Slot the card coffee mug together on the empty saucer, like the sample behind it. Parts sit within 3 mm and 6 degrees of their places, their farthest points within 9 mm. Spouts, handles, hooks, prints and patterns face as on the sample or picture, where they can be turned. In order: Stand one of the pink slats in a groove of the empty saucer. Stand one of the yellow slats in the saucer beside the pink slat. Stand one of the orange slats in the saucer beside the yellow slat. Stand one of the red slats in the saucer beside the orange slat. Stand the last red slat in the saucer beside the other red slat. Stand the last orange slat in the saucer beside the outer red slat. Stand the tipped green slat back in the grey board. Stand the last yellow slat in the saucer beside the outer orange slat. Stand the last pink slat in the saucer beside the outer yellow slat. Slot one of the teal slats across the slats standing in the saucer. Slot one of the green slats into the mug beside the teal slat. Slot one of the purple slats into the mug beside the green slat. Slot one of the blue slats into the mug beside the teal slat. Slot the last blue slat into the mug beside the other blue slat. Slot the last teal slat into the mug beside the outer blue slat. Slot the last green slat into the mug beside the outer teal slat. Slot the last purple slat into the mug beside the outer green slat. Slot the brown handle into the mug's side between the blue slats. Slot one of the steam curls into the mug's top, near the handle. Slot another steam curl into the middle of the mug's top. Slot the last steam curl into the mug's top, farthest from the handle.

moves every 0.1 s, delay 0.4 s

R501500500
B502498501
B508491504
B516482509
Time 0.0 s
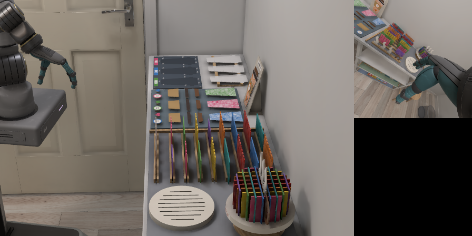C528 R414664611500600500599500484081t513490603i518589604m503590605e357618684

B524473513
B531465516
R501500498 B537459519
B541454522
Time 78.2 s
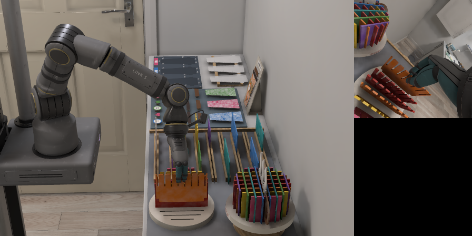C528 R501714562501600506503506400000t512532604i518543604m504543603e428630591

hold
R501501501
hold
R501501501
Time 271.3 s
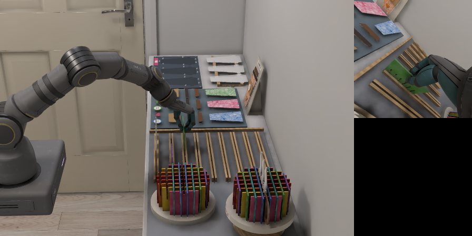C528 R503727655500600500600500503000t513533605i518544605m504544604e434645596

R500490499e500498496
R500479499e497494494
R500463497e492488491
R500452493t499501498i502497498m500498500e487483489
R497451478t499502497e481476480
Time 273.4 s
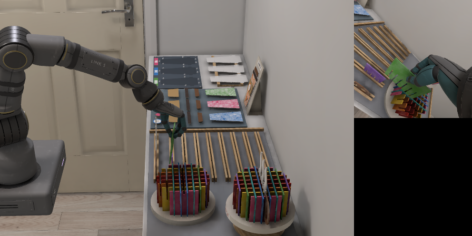C528 R493699590500600500600500503000t513534604i516545606m504545603e397622567

Re496502493
hold
hold
hold
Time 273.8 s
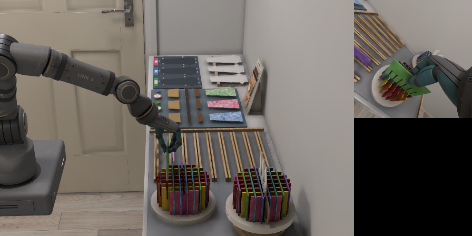C528 R491698576500600501600500504000t512533605i516544605m504544603e393624559

hold
hold
R501501500
hold
hold
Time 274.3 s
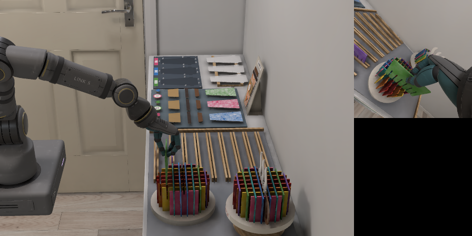C528 R491698574500600500600500504000t512533605i516543605m504544603e392624559

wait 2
R500501500502499499500
R499502499504498498500
R499503499507497497500
R499504498508497496500
R499506499507497496500
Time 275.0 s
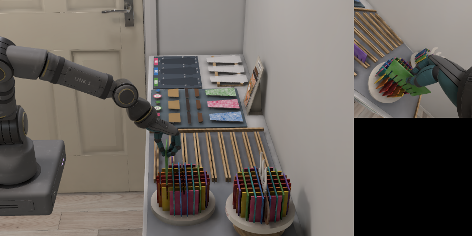C528 R491699574500600501600500504000t512533605i516543605m504544603e393624559

R499507499506498497500
R499506500504498498500
hold
hold
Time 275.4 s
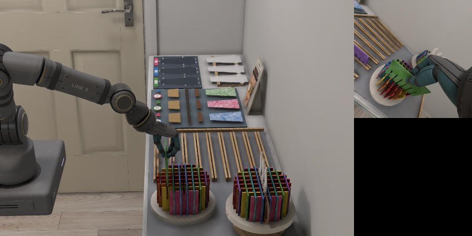C528 R491700574504600509600495507000t512533605i516543605m504544603e391627553

hold
hold
R501500499
R501502499501500500500
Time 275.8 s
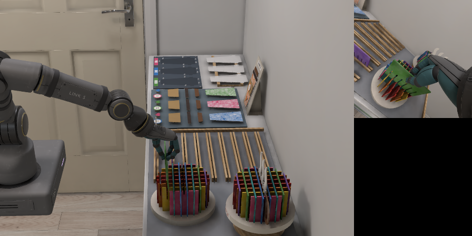C528 R490702574505599512599494509000t512533605i516543605m504544603e391628551

R501506499
R501510500
R501515500
R500520500
R500523500
R500524500
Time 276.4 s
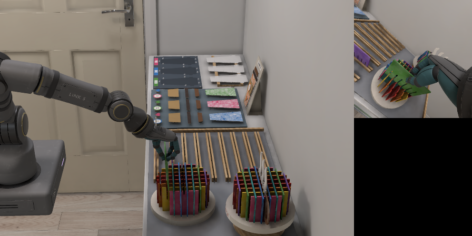C528 R491703574505599513599494508000t512533605i516543605m504544603e391629550

R501523500500500502500
R502520500499500504500
R502517500499500506500
R502513500500501506500
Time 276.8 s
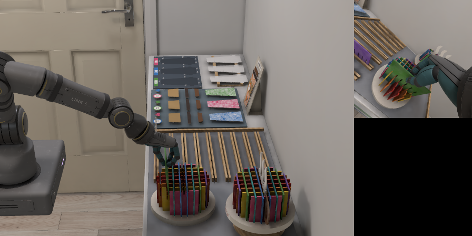C528 R490709574505599513599494509000t512533605i516543605m504543603e394629550

R501509500500501505500
Ri503503500m499502503
Ri503507501
Ri504507501m498502503
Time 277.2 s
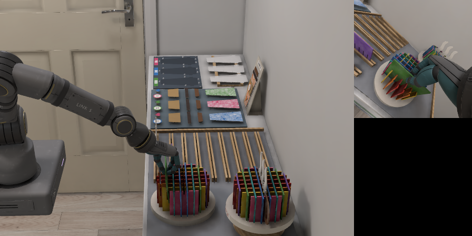C528 R491714574502599512600497509000t512532605i516543605m504543602e398630550

Ri503503499m499500501
Ri500497499m500497499
Rt501506498
R502500500t500502499i499500500m501499499
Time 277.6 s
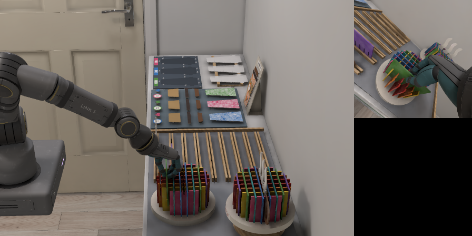C528 R491716574498599512600501508000t513535604i519548605m503546605e399630550

Rt500499500i500502501m500501500
Rt500499500i500503501m500502500
R501498500t500499500i500504501m499503501
R501492500t500498500i500504500m500503500
R501485500t500496500i501504500m500505500
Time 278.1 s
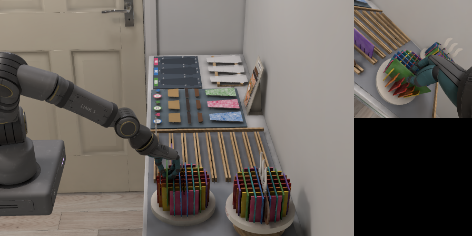C528 R491716574498599512600501508001t512534604i519548605m503547606e399630550

R501482499498500500500i501502500
R500482499496501499500t501497500i500499500
R500487499494502499500t501498500i499498500
R500491499493503499500t501498500i498498499m501500499
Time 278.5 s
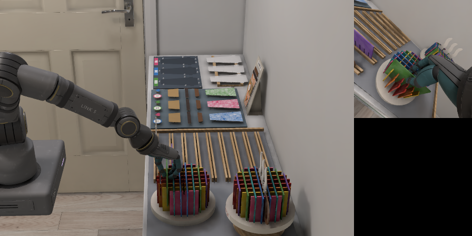C528 R491715574498599512600501508007t512532604i519552606m502550606e399630550

R501495499492503499500m501499499
R501497499493503499500i499500500
hold
R500499499497501500500
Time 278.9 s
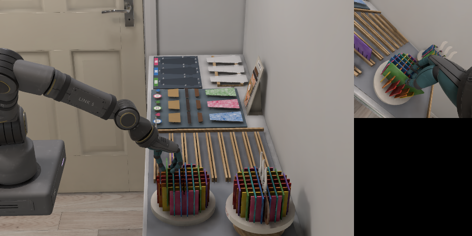C528 R491710574499600508600500507012t513528604i519552606m502553606e397627555

hold
hold
hold
Rt500503500i500496500m500497500
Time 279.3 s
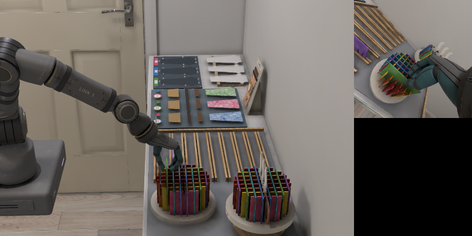C528 R491709573500600501600500504012t513527604i518552606m503552605e397624560

Rt500505500i500494500m500495500
Ri500494500m500495500
Rt500505500i500493500m500495500
Rt500504500i500494499m500495500
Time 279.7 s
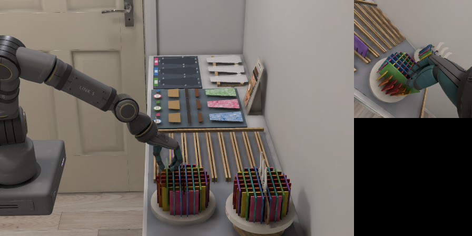C528 R491709573500600500600500504011t513527604i518551606m503552605e397624561

Rt500504500m500495500
Rt500501500i499496499m500499500
Rt500503500m500499500
R500501500t500503499
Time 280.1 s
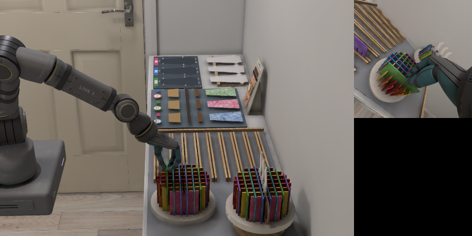C528 R491709573500600500600500504000t513533605i518543606m503545605e397624561

R500506500
R500512500
R501516500t501503499
R501518500
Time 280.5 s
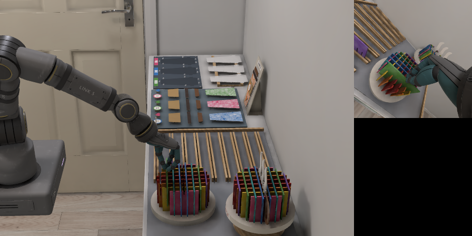C528 R491709573500600500600500504000t512534605i518542606m503543605e397624561

R500519500i500496499m500499500
R500519500
hold
R500508499
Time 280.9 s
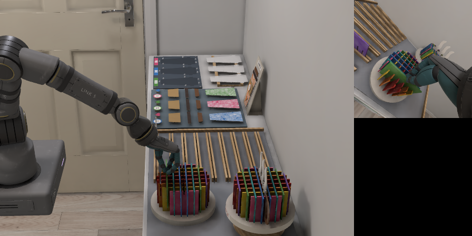C528 R491713573500600500600500504000t512534605i518542606m503543605e399625561

hold
hold
hold
R500495500e495501495
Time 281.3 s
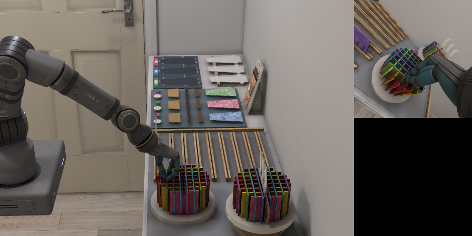C528 R491717573500600500600500504000t512534605i518541605m503542605e402625562

R500485504t501500500i500501500m500503500
R502479519t501496500i500507501m500507500
R503477537t501494500i500510500m500509500
R504485553i501511500
R505495562t500496500i500508500
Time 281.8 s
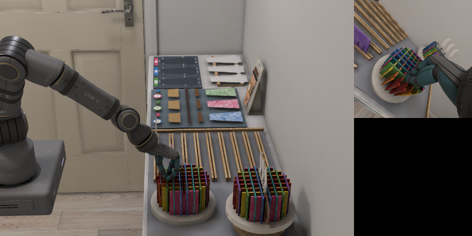C528 R491715574500600500600500504000t512533605i518541605m503543605e401625561

R505507565i500504500m500502500
R506515566500501500500e525503527
R505519563
R505520559
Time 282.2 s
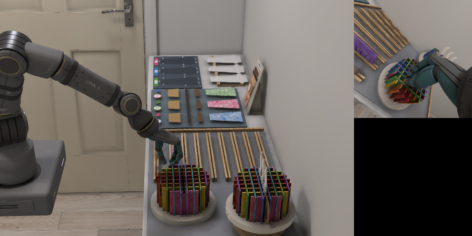C528 R492711590500600500600500504011t513528605i518551606m503551605e401623568

R504517548
R503512536
R501507522
hold
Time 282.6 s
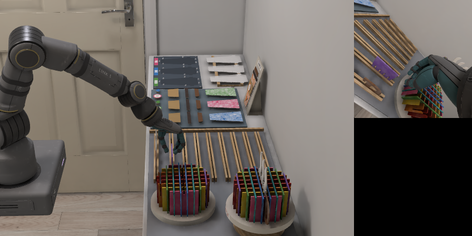C528 R494716607500600500600500503012t513527605i518551606m503552605e409624576

R500501504
hold
hold
hold
